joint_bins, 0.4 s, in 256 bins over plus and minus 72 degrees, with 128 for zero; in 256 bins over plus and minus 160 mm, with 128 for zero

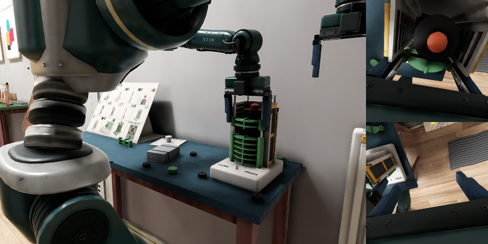R joints 121 70 -113 100 -79 95 -157, 433 -387 301, 0 0 -100, 10 -99 0, 108. L joints 92 -17 -100 73 -91 81 96, 386 -175 173, 10 1 -99, 10 -99 0, 99. Torso joints 398. Base. Camera -184 -521 285, 67 72 -18, 73 -68 0

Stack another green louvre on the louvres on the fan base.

128 128 128 128 128 128 128 251 127 128 127 128 127 127 128 223 128 128 128 128
